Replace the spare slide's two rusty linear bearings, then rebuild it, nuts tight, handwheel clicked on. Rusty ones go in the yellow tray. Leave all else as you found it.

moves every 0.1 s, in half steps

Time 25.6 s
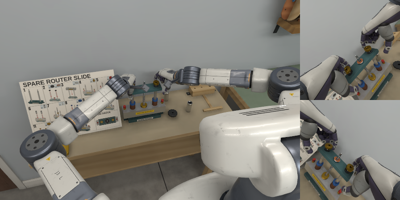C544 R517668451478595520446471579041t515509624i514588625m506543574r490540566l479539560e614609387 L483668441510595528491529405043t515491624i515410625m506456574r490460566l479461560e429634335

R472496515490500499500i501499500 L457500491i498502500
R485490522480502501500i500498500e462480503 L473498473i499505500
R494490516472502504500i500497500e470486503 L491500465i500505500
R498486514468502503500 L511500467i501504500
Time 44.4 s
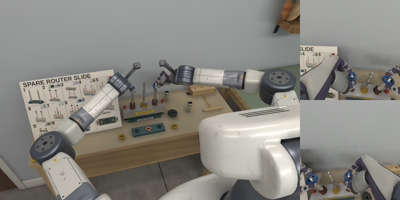C544 R513666454444582508514500599014t515526624i515565626m507543566r490541558l479540553e609613388 L483665446545582534561500421014t515475624i515435625m507457566r490459558l479460553e433639338

R518424484499498499500m500500497r500501498l500501498 L495426476500502500500e480470490
R534442466499494499500 L489444452500506500500m500499498r499499498l500499499e462476471
R554480444500490500500 L482480424500510500500
R566514430500488500500m500501499r499501499l500501499 L476512408500512500500
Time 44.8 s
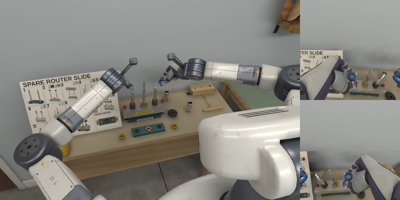C544 R521657445444583506509500600014t515526624i515565626m507543564r490541557l478541552e619606385 L480657434546582533557500418014t515475624i515435625m507456563r490458556l478459552e426634333

R571548437500490500500 L470548411500512500500
R566570454499492501500 L464570427499510499500
R560590473 L459590447
R553598486 L459598462e475532442
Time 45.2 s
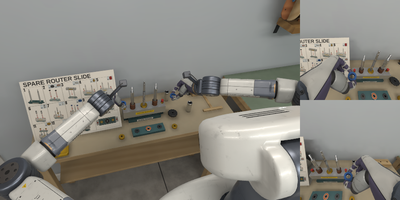C544 R533669437443582503505500600014t515526624i515565626m507544563r490542556l478542551e635613380 L474669421548582530553500415014t515475624i515435625m507456563r490458556l478458551e416641317

R551600492499498499500 L460602469e481528450
R551602495 L458602469e485528451
R549600496 L458600469e488528454
R551600495 L458598469e492528458
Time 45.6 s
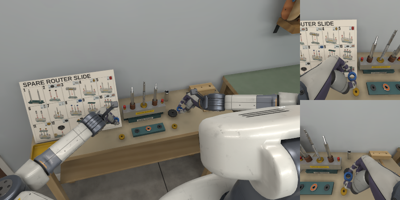C544 R545692435444583502504500600014t515526624i515565626m507544563r490542556l478542551e641623376 L464692414548582530553500415014t515475624i515435625m507456563r490458556l478458551e413646307

R551600495 L459600471e494528462
R548598495 L460598472e498528466
R537590495 L469590477e503528476
R523574499 L481574485e506526487
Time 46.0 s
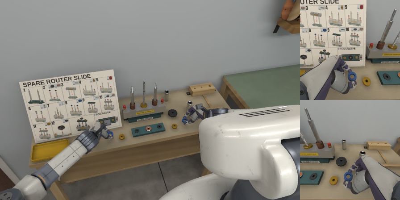C544 R554712434444583502504500600014t515526624i515565626m507544563r490542556l478542551e644634373 L457712409548582530553499415014t515475624i515435625m507456563r490458556l478458551e412652300

R511556499e499550489 L491558495e508524497
R503540500e501546487 L496542499e508520500
R500522500e500528492 L500522500e506510500
Re500508497
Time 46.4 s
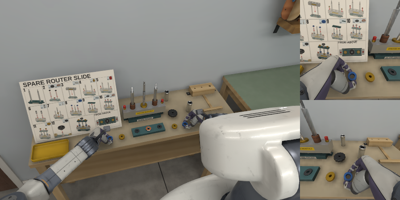C544 R555718435443582503504500600014t516525624i515564625m507544563r490542556l478542551e644642371 L456718408548582530553500415014t516474624i515435625m507456563r490458556l478458551e414656300

hold
L500508500499500501500
hold
hold
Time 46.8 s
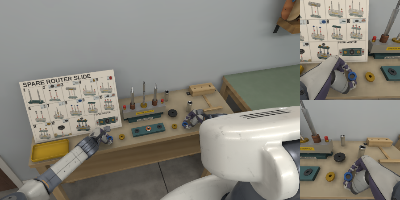C544 R555718435443582503504499600014t516525624i515564625m507544563r490542556l478542551e644642371 L456718408548582530553501415014t516474624i515435625m507456563r490458556l478458551e414656300

R499510499499502499500t500506499i501494498r500501499 Lt500494499i501507499r500499500
Rt500502500i500498500r500501500 L500508500497498500500t500498500i500502500
Rt500499500i500501500r500499500 L501506501t500501500i500499500r500501500
R499504499t500497500i500503500r500499500 L501502501t500503500i500496500r500501500
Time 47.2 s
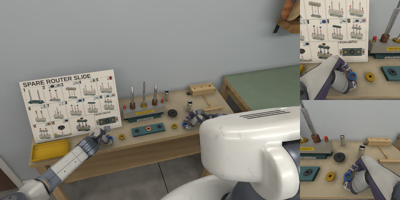C544 R555718434444583503505499600016t516523624i516565625m507544563r490542556l478542551e644642371 L456718408548582530553500415016t516476624i516435625m507456563r490458556l478458551e414656300

R499486499t500495500i500506500 L501484501500500500500t500505500i500494500
R493464505t499492500i500512500m500499505r500499504l500498504 L505462507t499508500i499489500m500501505r500501504l500501501
R471440517t499495500m500500506l500499503 L518438530t499504500i499492500m500501507l501502505
R448432528500504500500t499499500i499505500m500500506r500499507l501498506 L534430552500496500500i499496500m499501507r500501507
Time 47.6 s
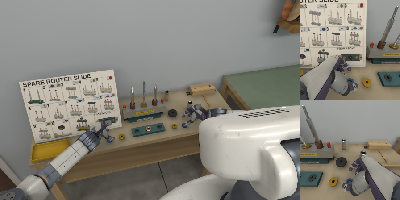C544 R552711436444583503505500600027t516517624i516575625m507544567r490541559l478540554e644639372 L458711410548582531553500416027t516482624i515425625m507457567r490460559l478460553e413654301

R428434537500506500500m499500506l501500503 L544434570500494500500m499500506l500501503e524488568
R423438543500506500500m499500505r500500504l500500503 L547440576500494500500r500500504l500500502
R420440543500506500500i500499500l500500502 L548442578500494500500r500500502l500500502
R421440542500506500500m500500502r500500502e427470539 L550440576500492500500m500500501r500500502
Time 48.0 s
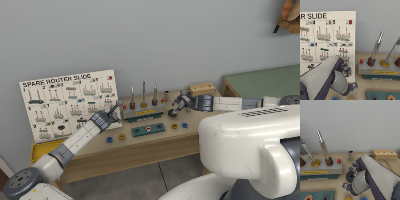C544 R535697445444583505510500600027t515518624i515576625m506544573r490540565l478540558e632634380 L468697428547582533557500418026t515482624i515424626m506457573r490460565l478461558e419652316

R418438542500506500500 L550438576500492500500l500500502
R423448540500508500500l501500501 L547450573499494501500
R428482532 L547480564500496500500m500499501l501500501
R439516523 L543514550
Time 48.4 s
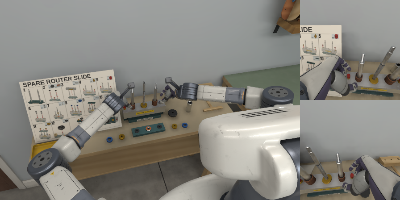C544 R519689453444583507514501599026t515518624i515576625m506543574r490540566l479540559e616629387 L478689442545582534560500420026t515482624i515424626m506457574r490460566l479461559e430650331

R455538511l500499501 L534538534500498500500e540512531
R468538506 L526540521
R482526502 L515526511
hold
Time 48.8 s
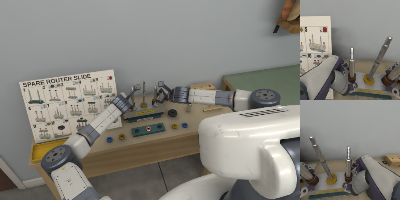C544 R513696454444583507514500599026t515518624i515576625m506543574r490540566l479539560e607634388 L483696446545583534561500421027t515482624i515424626m506456574r490460566l479461559e437653336

hold
R501500499
Rt500505500i500494500 Lt499494500i500507500
Rt500511500i500488500 Lt500488500i501513500
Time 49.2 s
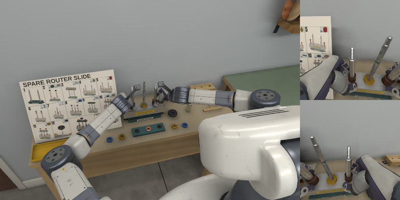C544 R513696454444583508514500599023t515520624i515573626m506543574r490540566l479539560e607634388 L483696446545582534561500421022t515479624i515427626m506456574r490460566l479461559e437653336

Rt500511500i501488500 Lt500489500i501513500
Rt500510500i500494500 Lt500490500i500506500
Rt500499500i500497499 Lt500500499i500503499
Rt500503498i501492497m500500499r500500499l500501499 Lt501495498i501509497m500500498r500500499l500500499
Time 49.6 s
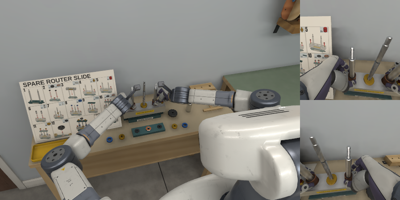C544 R513696454444582508514500599012t515528625i515567626m506543574r490540566l479539560e607634388 L483696446545582534561500421013t515473625i515434626m506456574r490460566l479461559e437653336

Rt501508497i502486496m500500497r500500497l501500497 Lt501490497i502515496m500500497r500500497l500500497
Rt501512497i502485496 Lt501486497i502514496m500500497
R500496497t501512497m500500497r500500497l501501497 L501496499t501485496i502514496m500500497r500500497
R500480497t501512497m500500497r500500497l501501497 L501482499m500500497r500500497l501499498
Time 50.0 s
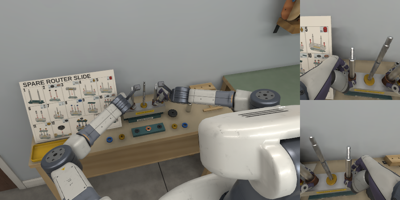C544 R513696454444583507514500599011t515528624i515565625m506544571r490540562l479540556e607634388 L483696446545583534561500421012t515473624i515436625m506456571r490460563l479460556e437653336

R500462500m500500497 L500462500m500500497l501499498
R500448500m500500497r500500497l500500498 L499446499m500500497r500500497l501499498
R500442497 L500442497m500500497r500500497l500500498
R501432499m500500497r500501497l500500498 L500434500
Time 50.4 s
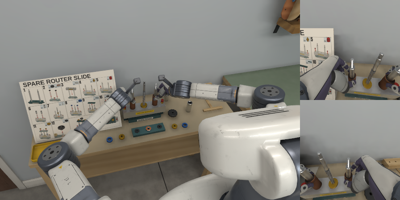C544 R513685454444583508514500599011t515528624i515565625m506544567r490540559l479540554e609629388 L483685446545582534561500421012t515473624i515436626m506456567r490460559l479460553e436649336

R500420500 L500422500m500500497r500499497l500500498e490462508
R501410499m500500497r500501498l500501498 L500410497e489454509
R500406497 L500406497e492454509
R499404499 L500404500m500499498r500499499l500499499e496456510
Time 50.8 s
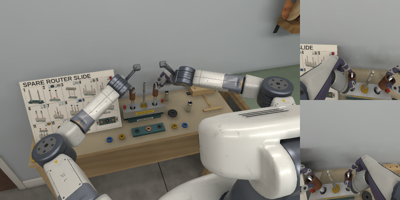C544 R513667454444582508514500599011t515528624i515565625m506544564r490541557l478541552e611620388 L483667446545582534561500421012t515473624i515436626m506456564r490459557l479459552e434641338

R500404500m500501499r500501499l500501499 L500402500e498452511
R501402499 L501402499e501454511
R500404494 L501406496r499498499e499454507
R500416479m500501499r499501499 L502418477
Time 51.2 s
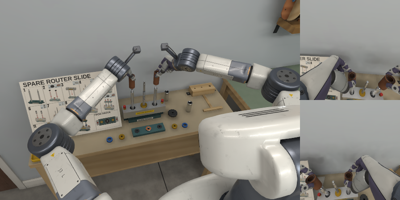C544 R513647453444582508514500599012t515528624i515565625m506545563r490542556l478542551e612610387 L483647445545582534561500421012t515473624i515436626m506455563r490458556l478458551e434631340

R501438457 L501438452
R502472432 L499474424
R500504414e531486490 L496506407
R493536413500494500500 L483542409500498500500
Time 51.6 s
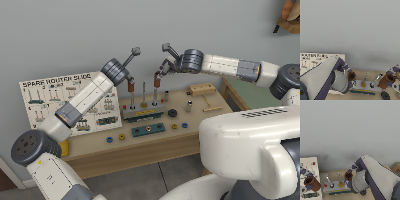C544 R514643439444582508513500599012t515528624i515565625m506545562r490543556l478542551e616606385 L482644429545582535561500421012t515473624i515436626m506455563r490457556l478458551e426630334

R484556426500490500500 L468562422500496500500
R475576447499486499500 L453578444499494499500e453534430
R470588465499482499500 L447588460499494499500e462530435
R466590475500478500500 L443588467499496501500e469528439
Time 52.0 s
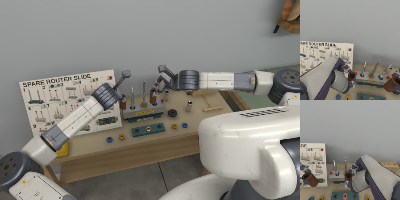C544 R508659428444583501502500600012t515528624i515565625m506545562r490543556l478542551e617611386 L473660418543582537565500424012t515473624i515436626m506455563r490457556l478458551e417637320

R465590476500478500500 L443588467499496501500e473528440
R466588478500480500500 L443584470500494500500e476528440
R468584479500482500500 L446582470500494500500e482526446
R474570481499484501500 L455568475500494500500e487518455
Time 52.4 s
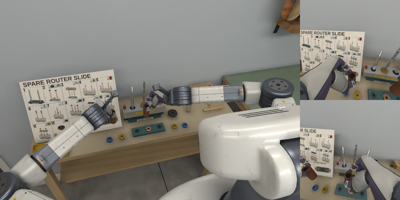C544 R501677423444583493488500599012t515528624i515565625m506545562r490543556l478542551e612621388 L461677412542583538567500426012t515473624i515436626m506455563r490457556l478458551e412643308

R482552487499488501500 L467550480e490510466
R491528492 L483526489500498500500
L496508496
hold
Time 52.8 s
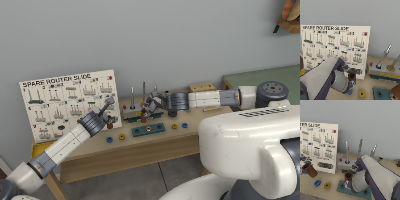C544 R499683422444583491484501599012t515528624i515565625m506545562r490543556l478542551e610625388 L458683410541583539568500427012t515473624i515436626m506455563r490457556l478458551e410644303

hold
L500498500
hold
hold
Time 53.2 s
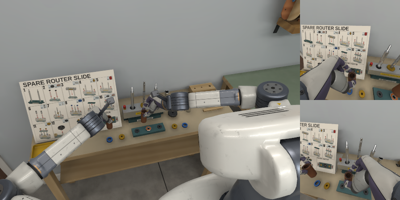C544 R499683422444583491484501599012t515528624i515565625m506545562r490543556l478542551e610625388 L458683410541583539568500427012t515473624i515436626m506455563r490457556l478458551e410644303

R500496500
hold
R500498500
hold
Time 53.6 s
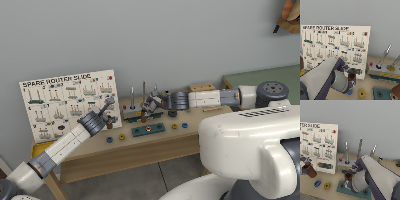C544 R499682422444583491484501599012t515528624i515565625m506545562r490543556l478542551e610625388 L458683410541583539568500427012t515473624i515436626m506455563r490457556l478458551e410644303

hold
B500501504
B500505515
B501511532
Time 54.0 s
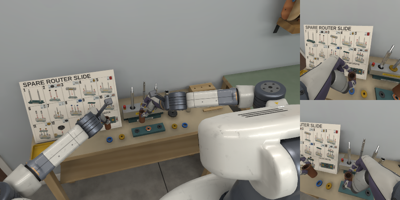C544 R495682421444582489482501598012t515528624i515565625m506545562r490543556l478542551e608625389 L454682408540583540570500429012t515473624i515436626m506455563r490457556l478458551e409644301

B501516549
R491500498501500499500 B501520561
R496498496 B502523568
Lt503486497 B503524571
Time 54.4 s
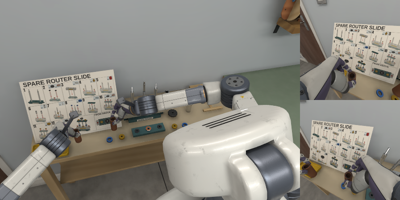C544 R460682407448583480464500593012t515528624i515565625m506545562r490543556l478542551e580625396 L422683387532583546582500443012t515473624i515436626m506455563r490457556l478458551e399644276

B504523569
B505520562
B505516552
B503511536
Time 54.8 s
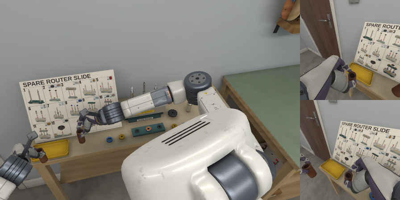C544 R430683389452583471449500586012t515528624i515565625m506545562r490543556l478542551e548625399 L395683364524582551590500457013t516473624i515436626m506455563r490457556l478458551e391644249

B502506519
hold
Lt500486496
hold
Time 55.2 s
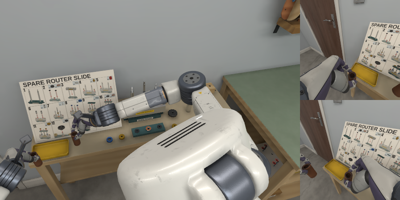C544 R427682388452583470448500585012t515528624i515565625m506545562r490543556l478542551e542625399 L394683361523583551591500459013t516473624i515436626m506455563r490457556l478458551e391644244

hold
hold
hold
hold
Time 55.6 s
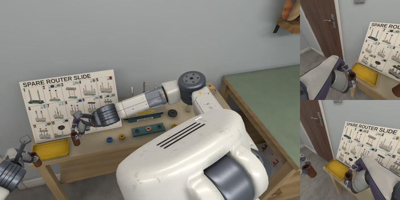C544 R427682388452583470448500585012t515528624i515565625m506545562r490543556l478542551e543625399 L393683361523583551591500459012t515473624i515436626m506455563r490457556l478458551e391644244

R499500501 L499500504
R479508505 L491508522
R455518511 L481518542
R429532516 L469530569
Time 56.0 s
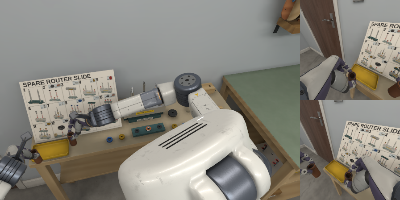C544 R421685389452583470448500585012t515528624i515565625m506545562r490543556l478542551e538626398 L391685367523583551591500459012t515473624i515436626m506455563r490457556l478458551e391646248

R412540523 L459538587
R406544523 L458542594500498500500e517518591
R413546521501500501500 L460542588e521514587
R443550513 L473548559e520516564
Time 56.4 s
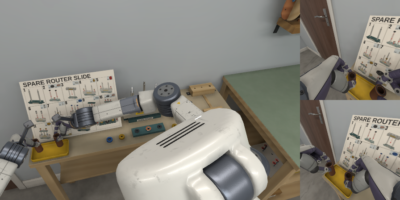C544 R403695393453583470447500585012t515528624i515565625m506545562r490543556l478542551e521632390 L382694386523583551591499459012t515473624i515436626m506455563r490457556l478458551e394649265

R472552507 L486554530
R492548503 L495550509
R500538500 L499538501
R501520501 L501520499
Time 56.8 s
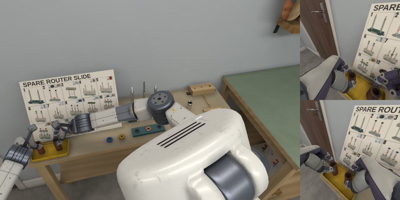C544 R401704394452583470447500585012t515528624i515565625m506545562r490543556l478542551e516638386 L381704388523583551592500460012t515473624i515436626m506455563r490457556l478458551e397654270

L501506499
R500500500
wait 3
Rt501506498i501493498 L500500500t501493498i501507498
R500500500500502500500t500499500i500499500 L500500500500498500500t500501500i500501500
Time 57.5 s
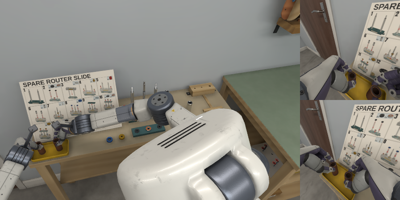C544 R401704394452583471447500585013t515527624i515565625m506545562r490543556l478542551e516639386 L381704388523583552592500460013t515473624i515436626m506455563r490457556l478458551e398654270

Rt500498500i500502500 Lt500502500i500498500
R501494499t500496500i500504500 L500496500t500504500i500496500
R503476500t500491500i500511500m500500502r500499502l500499501 L500480500t500509500i500489500m500500502r500501502l500501502
R510454504i500511500m500498507r501497503l501497503 L506460500500502500500t500509500i500489500m500501507r501503503l500501504
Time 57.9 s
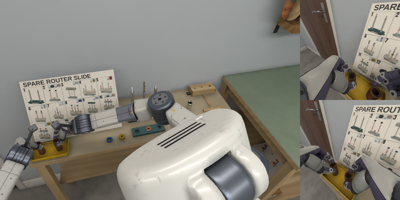C544 R401702394452583471448500585020t515523624i515570625m506545563r490542556l478541551e516638386 L381703388522583552592500461020t515478624i515431626m506455563r490457556l478459551e397654270

R540444509i500507500m500498507r500498506l501498505 L532450497500508500500t500505500i500493500m500502507r500502506l500501503
R574446516500504500500m500499508r500499504 L564452496500514500500m500501508r500501504l501501505
R599452525499506501500i500499500m500500505r500500503l500500502 L585458496500518500500e491484489
R606456526499506501500m500500504r500500502l500500502 L593464496500520500500m500500503r500500502l501501504e493486493
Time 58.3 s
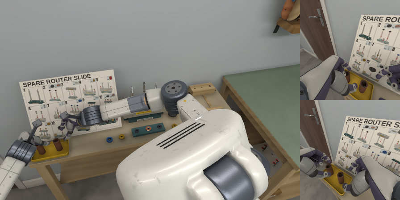C544 R414691397451582473450499587028t515517624i515577625m506543572r490540562l478539556e530631395 L392693387526583550588500453028t515483624i515424626m506456572r490460562l479460557e396651268

R605460525499506499500r500500502 L596468495500520500500m500500502r500500502e496490499
R603458523499508499500r500500502 L596470495500520500500r500500502
R605458525499508499500r500500502l501500502e601464519 L592468494500520500500r500500502
R606458526499506499500r500500502 L589470494499520499500r500500502
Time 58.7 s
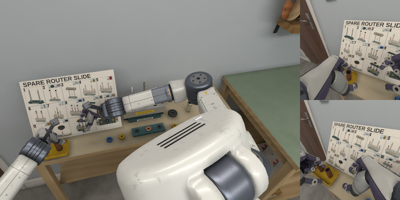C544 R435682402449582475455500589028t515517624i515576625m506543574r490540564l478539558e552625401 L412686386533583546581501441028t515483624i515424626m506457574r490460564l479461559e395649268

R606460526499506499500r500500502 L573476497499516499500
R607460525500506500500l500500501 L554484497500512500500
R605460525500506500500 L528492499
R603460523499506499500
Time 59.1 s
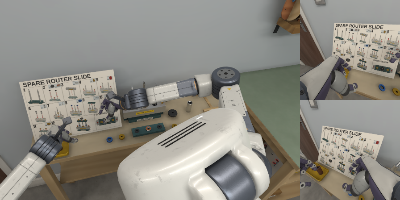C544 R457674408448582478460499592028t515517624i515576625m506543574r490540566l479539559e574620400 L424682385536583543576501435028t515483624i515424626m506457574r490460566l479461559e395649270

R600460524499508499500
R593464523e594480472
R573472518500504500500e572482474 L500500500
R550478513500504500500e551490479
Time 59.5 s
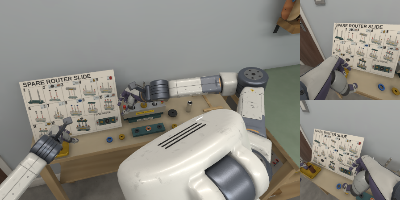C544 R476666412447582480464500593028t515517624i515576625m506543574r490540566l479539559e593616395 L424683385537583543576500435028t515483624i515424626m506457574r490460566l479461559e395649270

R524490506 Le499496499
R509498502
hold
R500502500
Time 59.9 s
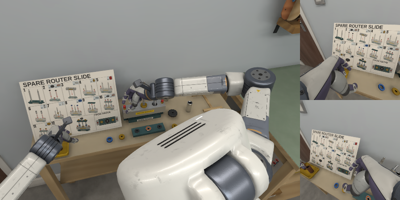C544 R479665413447582480465500594028t515517624i515576625m506543574r490540566l479539559e596615394 L424683385537583543576500435028t515483624i515424626m506457574r490460566l479461559e395649270

B500500499
B499497493
B496492481
B494485467
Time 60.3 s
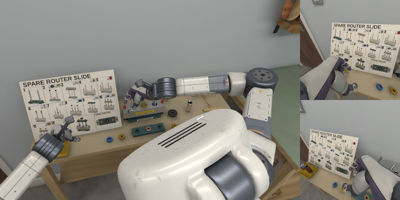C544 R483665414447583481467500594028t515517624i515576625m506543574r490540566l479539559e600615392 L427683387538582542574500433028t515483624i515424626m506457574r490460566l479461559e397649273

B492479453
B490474441
B490469432
L501498499500500500500 B491466427
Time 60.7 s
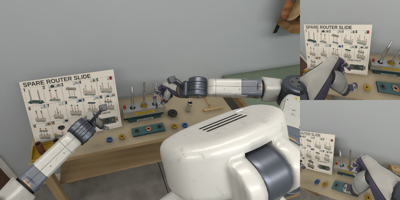C544 R512665422444582489480500598028t515517624i515576625m506543574r490540566l479539559e630615383 L454683402543583536564500424028t515483624i515424626m506457574r490460566l479461559e410649297

B492464423
B494463422
B496463423
B498466429
